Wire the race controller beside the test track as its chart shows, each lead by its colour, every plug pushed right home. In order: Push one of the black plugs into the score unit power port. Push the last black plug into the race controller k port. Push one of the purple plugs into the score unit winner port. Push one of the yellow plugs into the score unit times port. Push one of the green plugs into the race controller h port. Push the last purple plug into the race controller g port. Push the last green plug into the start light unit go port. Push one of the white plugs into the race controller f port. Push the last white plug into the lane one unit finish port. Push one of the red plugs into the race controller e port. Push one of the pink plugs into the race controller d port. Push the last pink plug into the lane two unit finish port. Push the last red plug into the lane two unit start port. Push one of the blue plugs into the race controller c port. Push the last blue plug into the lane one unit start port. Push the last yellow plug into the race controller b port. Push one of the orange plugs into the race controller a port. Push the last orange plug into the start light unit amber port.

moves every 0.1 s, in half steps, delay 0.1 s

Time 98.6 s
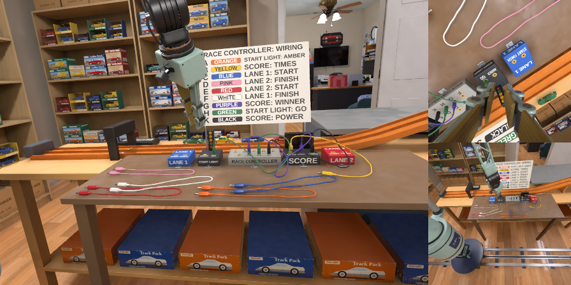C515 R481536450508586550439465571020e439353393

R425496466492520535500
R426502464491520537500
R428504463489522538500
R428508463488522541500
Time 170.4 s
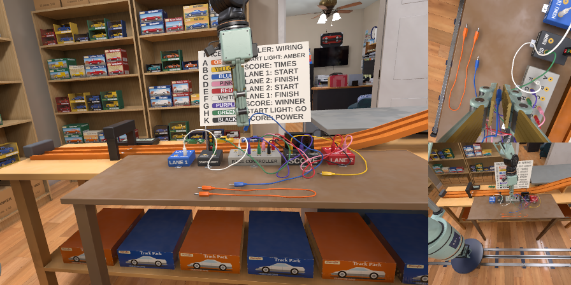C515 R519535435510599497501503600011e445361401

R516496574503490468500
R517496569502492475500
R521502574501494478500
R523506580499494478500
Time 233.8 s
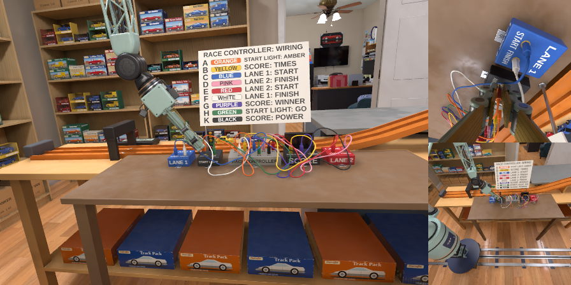C515 R482561465557582505491501600011e418375444

R500508500
hold
hold
hold
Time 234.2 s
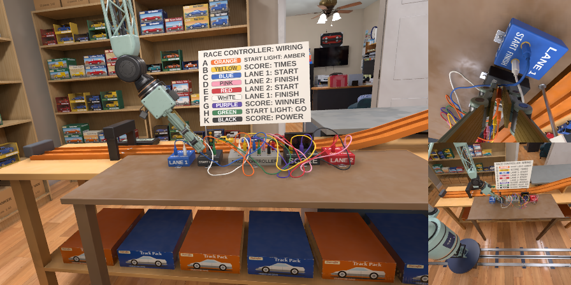C515 R482562465557582505491500600011e418377445

R500502500500506500500
R498502501500514500500
R499504503498522501500
R499504503500528500500
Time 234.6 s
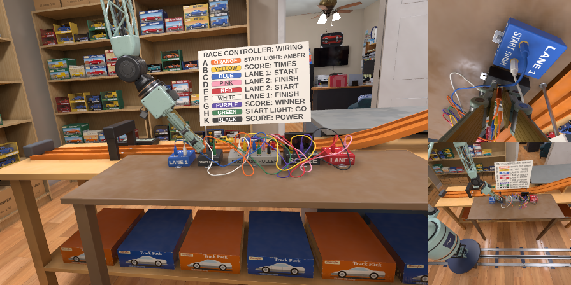C515 R482562465557582502495500600011e417377446

R499506503500526500500
R499508503500520500500
R498512501
R499514498
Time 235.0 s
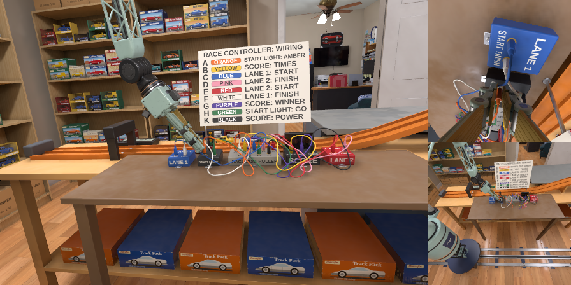C515 R482563466557582492514500599011e415379451

R498518496
R499522498499502503500
R499522498
R499520498
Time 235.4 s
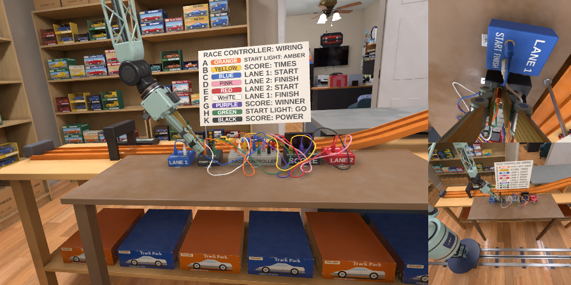C515 R482564466558581492515500599011e415381453

R498520496
hold
R498520496499500507500
hold
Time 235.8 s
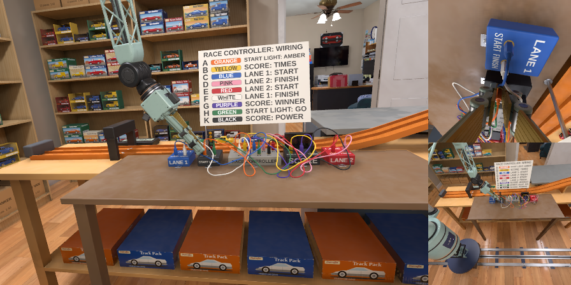C515 R482564467559581491515500599011e415381453

R498518496
R498512496
R498506496499500507510
R497504497500500504509
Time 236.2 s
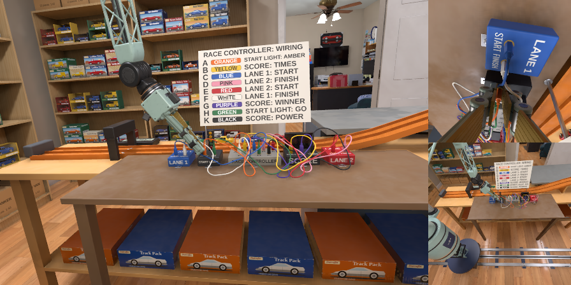C515 R482564467558581491515500599011e415381453

hold
hold
R502500499
R500494500
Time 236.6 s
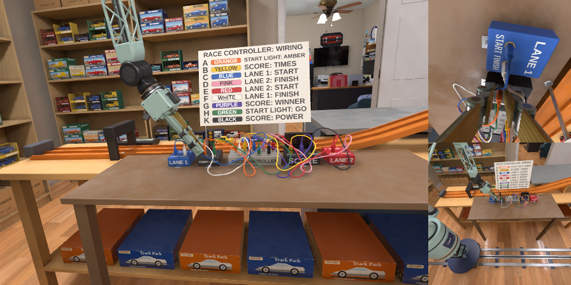C515 R481565466557582491515500599020e415381452

R498486501
R494470501
R490452502
R487432500
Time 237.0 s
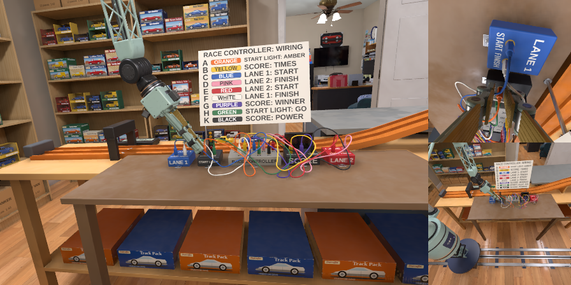C515 R481562466557582491515500599020e413378451

R489422494
R498420481
R510424465498500501540
R527438448498500501540
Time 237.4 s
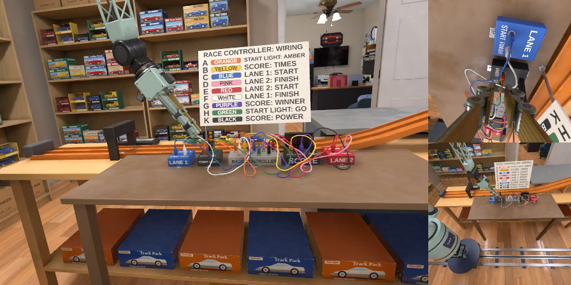C515 R479545465557582492515500599020e406365442

R542452439500502500540
R549460440500502500540
R547458443498502501540
R536458455497500499540
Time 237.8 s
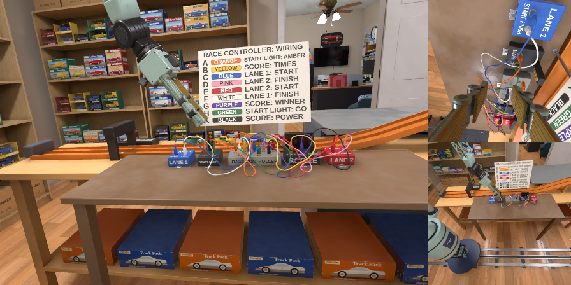C515 R487534453556582492515500599058e407355428

R526464466499500498540
R514476478499502498540
R506486489499502498540
R504494498497500499540
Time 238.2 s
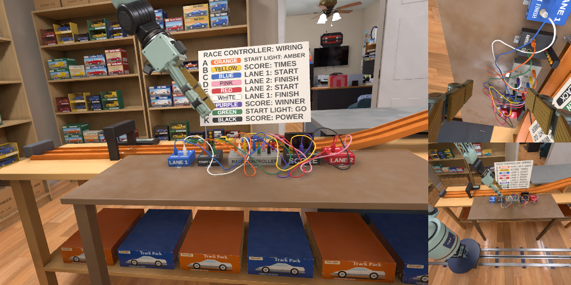C515 R493526445556583492515500599115e407350418

R500498500497500499540
R500500500499500498532
hold
hold
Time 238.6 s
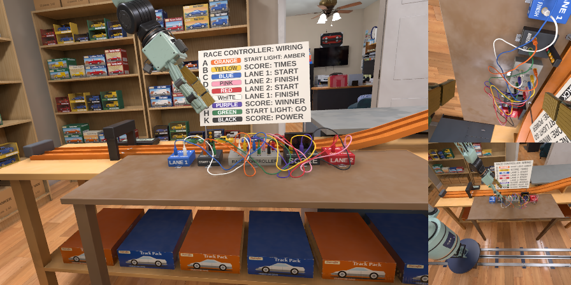C515 R493525444556582491515501599172e406350418

hold
hold
hold
hold
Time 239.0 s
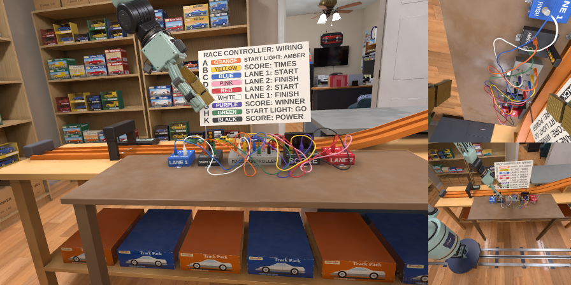C515 R493525444557582491515501599176e406350418

hold
hold
hold
hold
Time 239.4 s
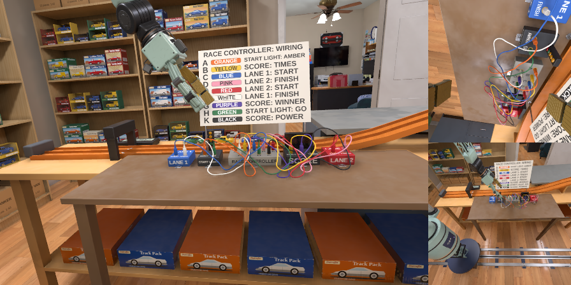C515 R493525444557582491515501599176e406350418

hold
hold
hold
hold
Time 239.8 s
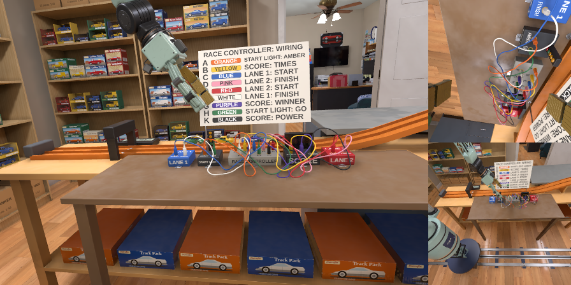C515 R493525444557582491515501599176e406350418

done
